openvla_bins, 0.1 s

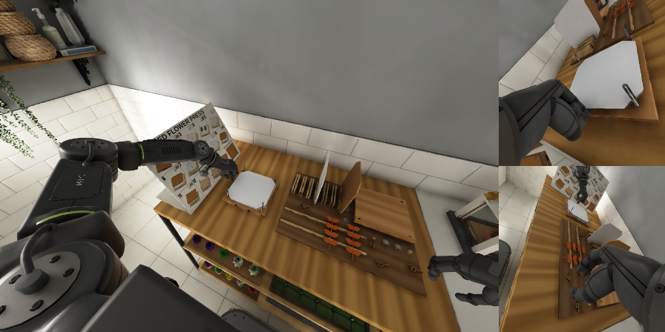R 414 248 345, 0 73 69, -52 -58 62, 30, tips 13 18 105, 19 61 105, 5 60 106, -9 34 55, -18 33 50. L -77 56 735, 9 71 70, -97 23 -10, 0, tips 18 -37 68, 15 -39 104, 5 -37 63, -8 -34 56, -19 -32 50. Base. Head 26 43. Camera 1403, 0 -73 -68

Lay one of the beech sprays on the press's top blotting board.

128 128 128 128 128 128 95 128 128 128 128 128 128 128 128 128 128 128 128 128 128 128 129 128 128 128 128 128 0 128 128 128 128 128 128 128 128 128 128 128 128 128 128 128 128 128 128 128 128
